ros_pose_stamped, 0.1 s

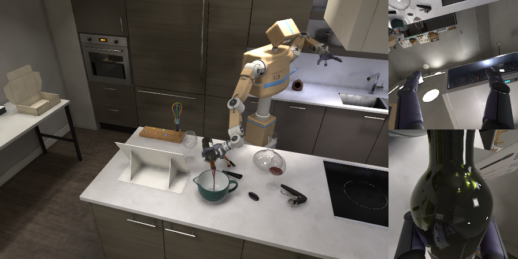R 108 -827 132, -61 -55 -57, -42 -39 82, 16, tips 0 -22 144, 0 10 139. L 329 244 560, 57 -82 -7, 81 54 20, 126, tips 0 75 146, 0 -74 147. Base. Camera 1012 -1830 1190, -60 60 -53, 70 71 2
right_pose: {position: {x: 0.1081, y: -0.8274, z: 0.1321}, orientation: {x: 0.811, y: -0.358, z: -0.190, w: 0.421}}
right_gripper: {position: 0.0163}
right_thumb: {thumb_x: 0.0000, thumb_y: -0.0224, thumb_z: 0.1438}
right_index: {index_x: 0.0000, index_y: 0.0105, index_z: 0.1389}
left_pose: {position: {x: 0.3289, y: 0.2444, z: 0.5596}, orientation: {x: 0.403, y: 0.611, z: -0.255, w: 0.632}}
left_gripper: {position: 0.1261}
left_thumb: {thumb_x: 0.0000, thumb_y: 0.0746, thumb_z: 0.1460}
left_index: {index_x: 0.0000, index_y: -0.0741, index_z: 0.1465}
base: {forward: 0.0000, left: 0.0000, turn_left: 0.000}

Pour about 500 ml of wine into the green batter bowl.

right_pose: {position: {x: 0.1068, y: -0.8248, z: 0.1458}, orientation: {x: 0.821, y: -0.338, z: -0.227, w: 0.400}}
right_gripper: {position: 0.0014}
right_thumb: {thumb_x: 0.0000, thumb_y: 0.0112, thumb_z: 0.1282}
right_index: {index_x: 0.0000, index_y: -0.0206, index_z: 0.1227}
left_pose: {position: {x: 0.3288, y: 0.2448, z: 0.5596}, orientation: {x: 0.404, y: 0.611, z: -0.254, w: 0.632}}
